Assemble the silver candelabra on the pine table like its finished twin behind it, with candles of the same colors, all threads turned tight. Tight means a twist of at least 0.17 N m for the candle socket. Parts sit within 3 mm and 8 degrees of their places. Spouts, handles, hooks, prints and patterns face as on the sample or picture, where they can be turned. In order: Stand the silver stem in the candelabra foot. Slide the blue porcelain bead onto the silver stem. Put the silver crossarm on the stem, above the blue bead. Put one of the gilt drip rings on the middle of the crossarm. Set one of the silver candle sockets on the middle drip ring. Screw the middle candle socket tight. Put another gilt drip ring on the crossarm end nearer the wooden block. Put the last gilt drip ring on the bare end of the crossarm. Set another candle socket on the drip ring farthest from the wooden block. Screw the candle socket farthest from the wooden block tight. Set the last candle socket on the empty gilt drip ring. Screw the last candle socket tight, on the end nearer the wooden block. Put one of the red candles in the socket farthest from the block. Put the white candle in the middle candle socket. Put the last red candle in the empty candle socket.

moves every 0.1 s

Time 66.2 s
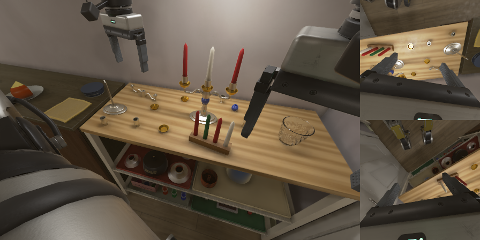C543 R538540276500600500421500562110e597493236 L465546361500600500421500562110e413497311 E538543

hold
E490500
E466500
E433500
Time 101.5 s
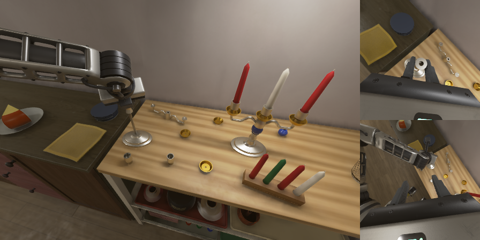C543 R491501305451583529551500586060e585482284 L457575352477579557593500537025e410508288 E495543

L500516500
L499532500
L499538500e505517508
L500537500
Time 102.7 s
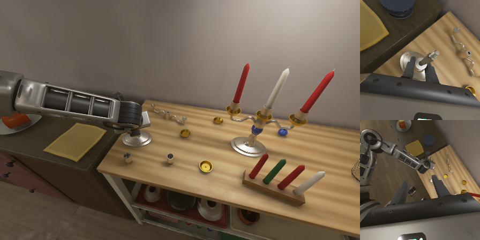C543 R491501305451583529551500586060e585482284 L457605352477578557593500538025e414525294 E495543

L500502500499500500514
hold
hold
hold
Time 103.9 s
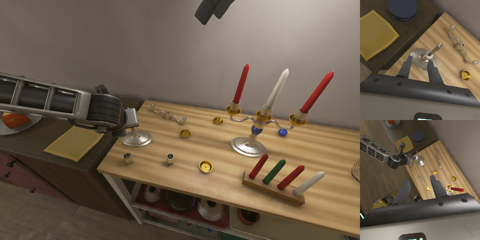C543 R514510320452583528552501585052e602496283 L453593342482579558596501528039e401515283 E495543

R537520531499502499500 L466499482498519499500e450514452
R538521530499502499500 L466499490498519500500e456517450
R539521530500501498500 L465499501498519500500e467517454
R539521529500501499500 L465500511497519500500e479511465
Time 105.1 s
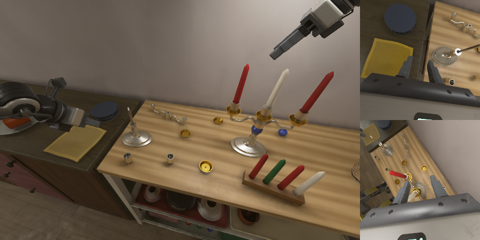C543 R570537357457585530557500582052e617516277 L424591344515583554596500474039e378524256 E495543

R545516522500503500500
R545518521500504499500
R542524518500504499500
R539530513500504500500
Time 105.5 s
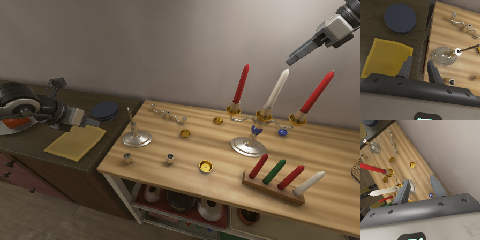C543 R590545366459585532561500579052e616519279 L424591344515583554596500474039e378524257 E495543

R535537506500505500500
R529542500501505500500
R522546494501504500500
R517548490501503500500
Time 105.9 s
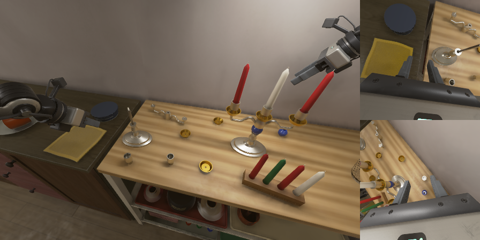C543 R603564366460585535566500575052e620527276 L424591344515583554596500474039e378524257 E495543

R514548487501502501500e511512481
R512548485501502501500
R511547485501502501500
R511548484501501501500
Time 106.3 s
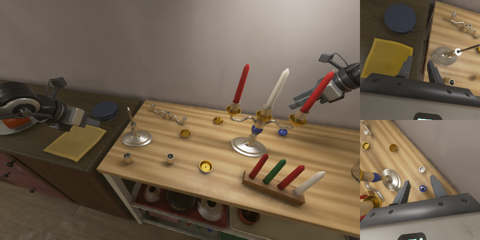C543 R609585360460584537569500573052e624532268 L424591344515583554596500474039e378524257 E495543

R510543485501501501500
R508534488
R505524492
R503514495
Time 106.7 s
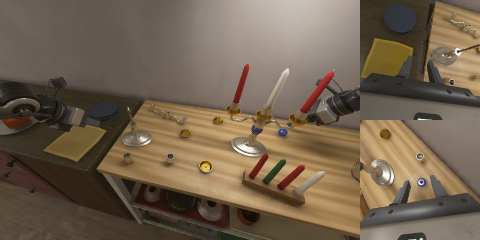C543 R612600355460583538569500572052e626536264 L424591344515583554596500474039e378524257 E495543

R502506498
R501502499
hold
hold
hold
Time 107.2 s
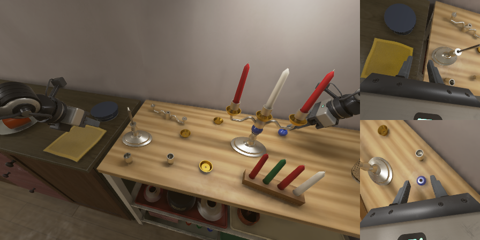C543 R613602354460583538569500572052e626536264 L424591344515583554596500474039e378524256 E495543

hold
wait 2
R498508501501501501500
R497517502
R497523503
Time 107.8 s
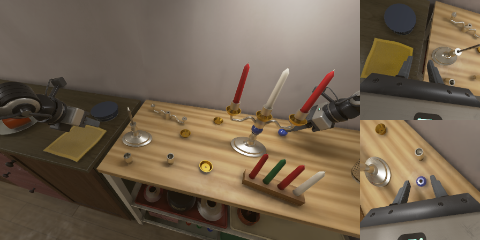C543 R612606354460583539570500572052e625538265 L424591344515583554596500474039e378524257 E495543

R497524503
R497521503
R498517502
R498512502
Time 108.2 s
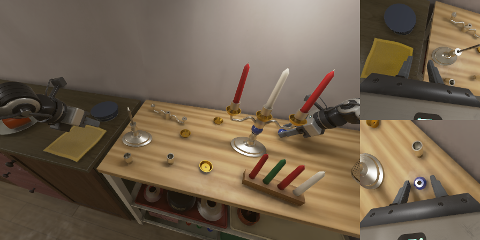C543 R611615356460583539570500572052e623541268 L424591344515583554596500474039e378524256 E495543

R499508501
R499504500
hold
hold
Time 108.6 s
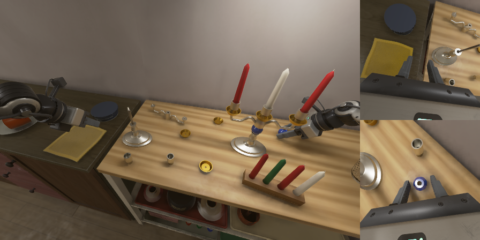C543 R610617356460583539570500572052e623542269 L424591344515583554596500474039e378524257 E495543

R500500500500500500460
R500500500500500500460
R500500500500500500460
R500500500500500500490
R500500500500500500490
R500500500500500500490
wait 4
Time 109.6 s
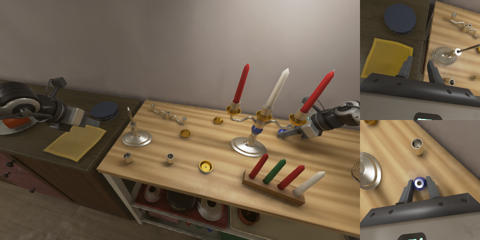C543 R610617356460583539570500572033e623542269 L424591344515583554596500474039e378524257 E495543

R500491500
R500480501
R497467504
R494458508500499500500
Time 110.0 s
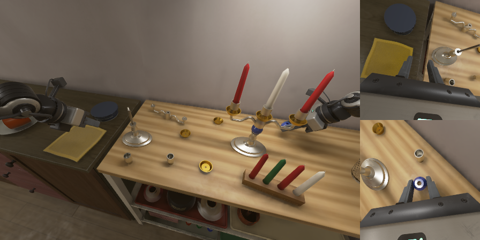C543 R609607357460583539570500572033e624539267 L424591344515583554596500474039e378524256 E495543

R491452513e500484503
R488449516500499500500e497484509
R485448517500498500500e495486512
R484450517e492487514
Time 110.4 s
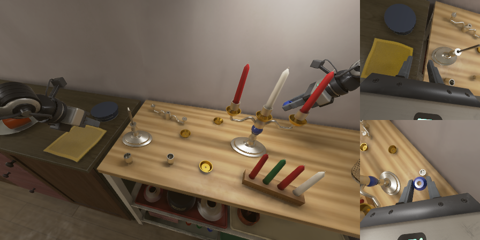C543 R605587363459583539568500573033e623533270 L424591344515583554596500474039e378524257 E495543

R483450516500499500500e491484516
R481450515500498500500e490485515
R477451514e488484518
R474453513500498500500
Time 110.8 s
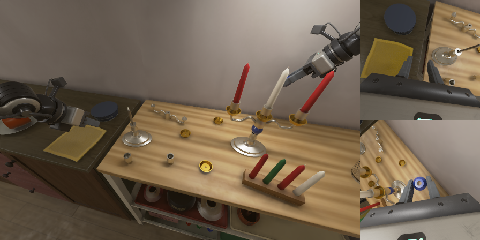C543 R595562371458583537566500575033e618525277 L424591344515583554596500474039e378524256 E495543

R470455511
R466458509500498500500
R460462506
R455468503500498500500
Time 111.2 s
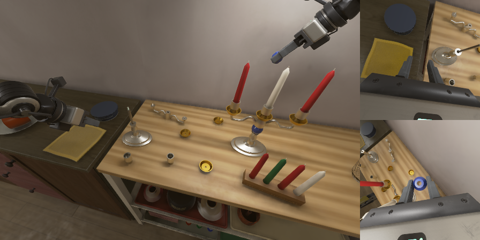C543 R579544374457583536565500576033e612518284 L424591344515583554596500474039e378524256 E495543

R451476498
R448484495500498501500
R447491492500498501500
R446498490500498500500e491492506
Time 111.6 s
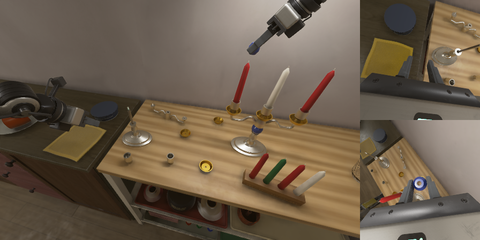C543 R556538371456583535562500578033e607514288 L424591344515583554596500474039e378524256 E495543

R446505488500498500500e491493506
R447510486500498500500
R448513485500498501500
R449515485500498501500
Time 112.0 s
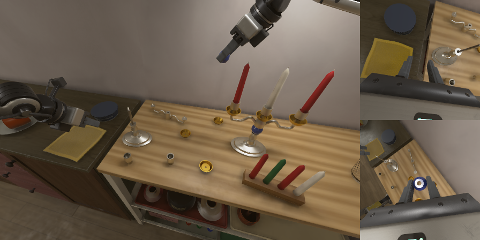C543 R535543366455583534560500580033e602512291 L424591344515583554596500474039e378524256 E495543

R450517485500498500500 L500500500
R450519485
R450520485500498500500
R450520485e476497513
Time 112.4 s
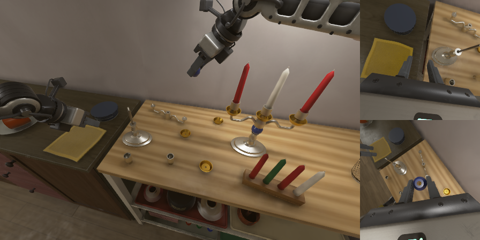C543 R510552359454583532558500581033e594512297 L424591344515583554596500474039e378524257 E495543

R451520485500498500500e473497513
R451520485500498500500e469499514
R451521486500498500500
R451521486
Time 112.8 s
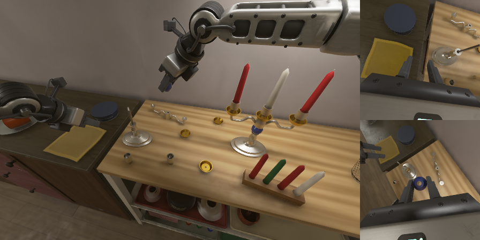C543 R488561353454583531556500583033e580512303 L424591344515583554596500474039e378524257 E495543

R451521486500498501500
R452521487
R461517489500499500500
R470512491501499500500
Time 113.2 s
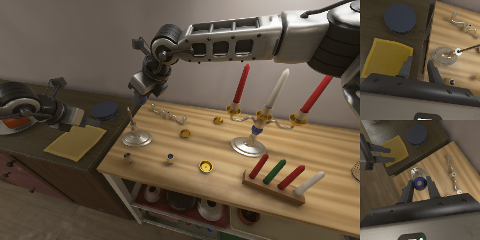C543 R469570347453583530554500584033e564515308 L424591344515583554596500474039e379524257 E495543

R481507495
R490504498500499500500
R496502499
hold
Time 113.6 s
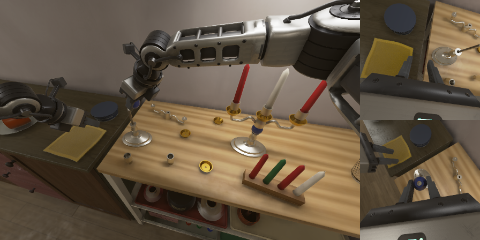C543 R465571346453583530553500585033e559516308 L424591344515583554596500474039e378524257 E495543

hold
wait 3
R495500503
R489501507
R484502508
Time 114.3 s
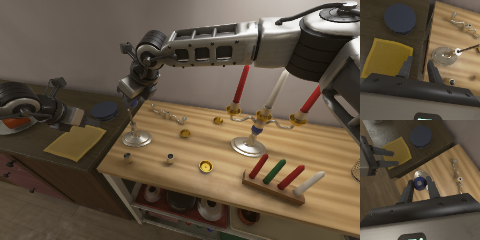C543 R462572348453583530553500585033e556517308 L424591344515583554596500474039e378524257 E495543

R483501509
R486501508
R491501506
R496503503
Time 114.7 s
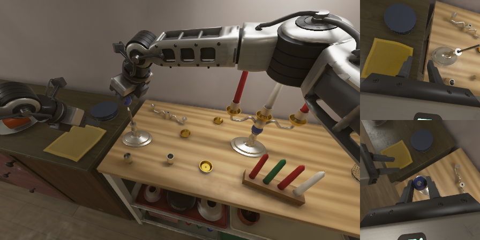C543 R456572351453583530553500585033e549519308 L424591344515583554596500474039e378524256 E495543

R499505501
R500507500
R500509500
R500510499
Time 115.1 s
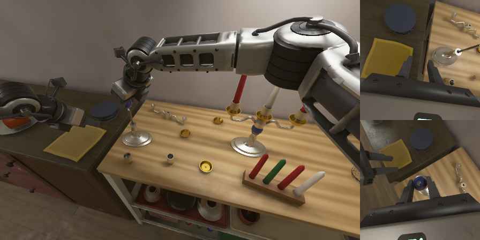C543 R456576351453583530553500585033e549521309 L424591344515583554596500474039e378524257 E495543

R500510500
R500510500
R500509500
R500506500
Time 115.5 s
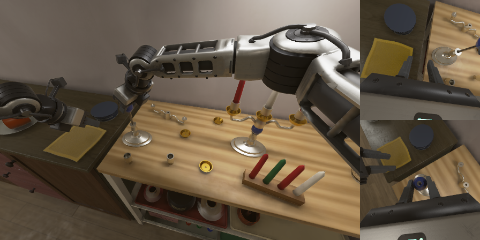C543 R456580351453583530553500585033e549523309 L424591344515583554596500474039e378524257 E495543

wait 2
R500499500
R500501500
R500511500
R500522500e499507500
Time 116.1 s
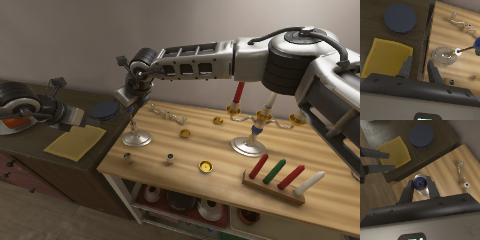C543 R456582351453583530553500585033e548524309 L424591344515583554596500474039e378524257 E495543

R500527500
R500526500
R500521500
R500514500
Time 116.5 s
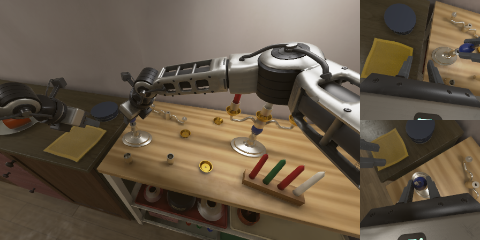C543 R456592351453583530553500585033e547529309 L424591344515583554596500474039e378524257 E495543

R500509500
R500505500
hold
R500502500
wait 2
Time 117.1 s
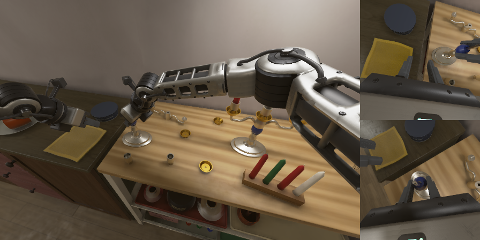C543 R456596351452583530553500585033e547531309 L424591344515583554596500474039e378524257 E495543

R500500500500500500500
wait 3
R500500500500500500514
hold
hold
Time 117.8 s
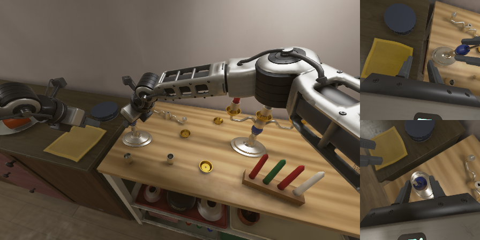C543 R456596351452583530553500585047e547530309 L424591344515583554596500474039e378524257 E495543

hold
R501497499 L502499503500499500500
R504491497 L507496509500495500500
R508483495 L513493517500490500500
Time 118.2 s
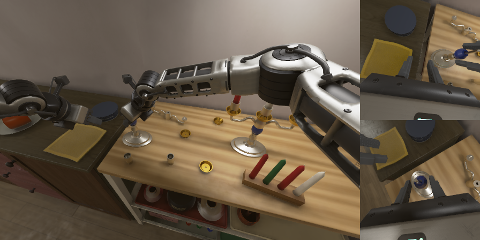C543 R457593350452583530553500585047e548529309 L426590347512583555598500479039e380524259 E495543

R513475492 L519491525500485500500
R517477484 L522489529500482500500
R521493471 L523488531500481500500
R524509461499499500500 L523488531500481500500
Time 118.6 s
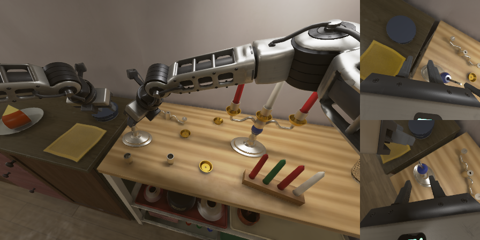C543 R465587340452583530553500585047e558522309 L436585360497583556600500506039e390521274 E495543

R525518458499498500500 L523488530500481500500e539489536
R523521460 L522488528500483500500e539492532
R518519467500499500500 L518490523500486500500e533496524
R512513476 L513494515500490500500e524499516
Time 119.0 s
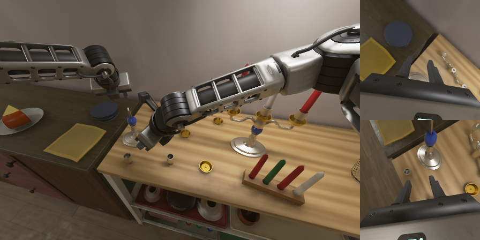C543 R474595325451582529551500586047e568523309 L444581371484583553596500529039e406518288 E495543

R507508485 L507496509500494501500
R504504492 L504498505500497500500
hold
hold
hold
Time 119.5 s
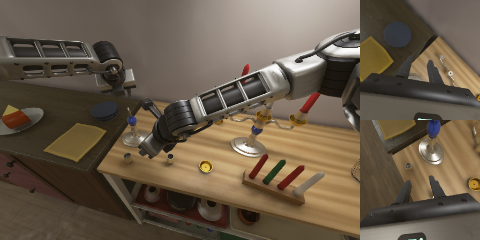C543 R476596322452583529551500586047e570524308 L446580373481583552594500533039e411518291 E495543

B500500497
B500500486
B500500468
R501500501 L502500500 B500500452
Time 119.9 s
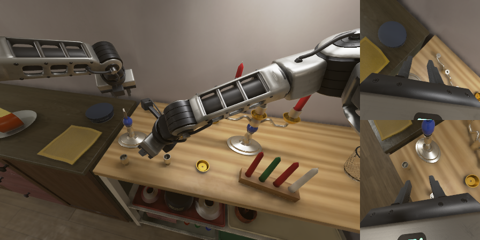C543 R476596322452583529551500586047e570524309 L446580373482583552594500533039e411518291 E495543

R502500501 B500500442
B500500439
L500500500 B500500443
B500500454
